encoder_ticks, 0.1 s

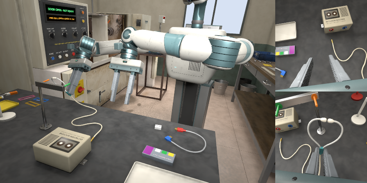R joints 53 71 -45 122 -116 74 56, 618 -406 116, 58 9 -81, -12 -97 -20, 13. L joints 94 -1 -87 94 -109 99 104, 606 -121 147, 41 8 -91, 19 -98 0, 51. Torso joints 666. Base. Camera 1135 270 442, -80 -47 -36, -52 85 5
2647,2860,1533,3434,723,2892,2689,13,3122,2036,1059,3122,803,3177,3237,51,666,0,0,2048

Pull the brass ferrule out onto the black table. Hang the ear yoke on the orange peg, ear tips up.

2609,2900,1538,3447,664,2780,2617,0,3122,2036,1058,3122,802,3177,3237,51,666,0,0,2048
